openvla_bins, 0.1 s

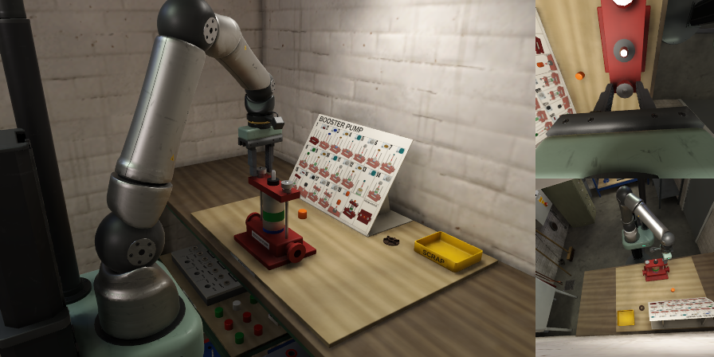R -18 -24 1136, 1 94 35, -81 21 -54, 40. Base. Camera 597, -1 -94 -35

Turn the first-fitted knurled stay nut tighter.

128 127 128 128 126 127 92 128 128 128
